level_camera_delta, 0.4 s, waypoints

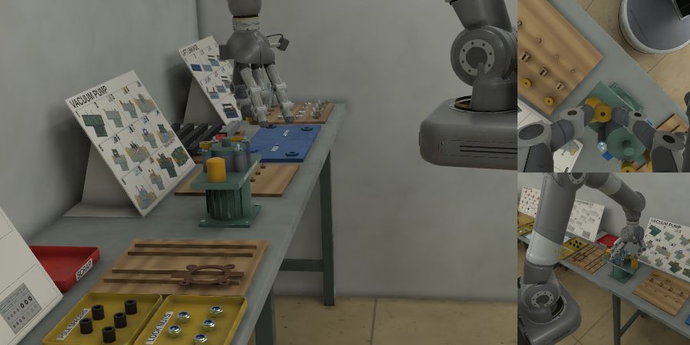R -34 330 1653, 0 100 1, 48 0 -88, 22, tips 0 -25 175, 30 109 169, 0 20 177, -30 108 169. Base. Camera 541, -2 27 96, 100 6 0

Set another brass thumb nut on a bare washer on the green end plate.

R486505441500457500485t500502499i500500500m500496499r500501500 B500500500
